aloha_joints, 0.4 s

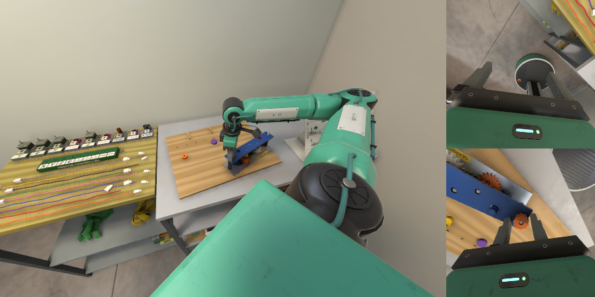R joints 93 86 -97 131 -92 87 -167, 394 -398 117, -1 0 -100, -54 84 0, 38. L joints 112 57 -97 109 105 -97 52, 534 299 267, 0 0 -100, 0 -100 0, 110. Torso joints 634. Base. Head -46 44. Camera 111 -59 579, 50 -51 -70, -72 -70 0
[1.947, 0.997, -1.692, 1.895, 1.826, -1.691, 0.901, 1.00, 1.629, 1.497, -1.686, 2.292, -1.604, 1.526, -2.916, 0.35, 0.634, 0.000, 0.000, 0.000, -0.797, 0.767]

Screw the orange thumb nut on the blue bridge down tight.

[1.947, 0.997, -1.692, 1.896, 1.826, -1.691, 0.902, 1.00, 1.628, 1.499, -1.685, 2.291, -1.602, 1.528, -2.918, 0.00, 0.634, 0.000, 0.000, 0.000, -0.797, 0.767]
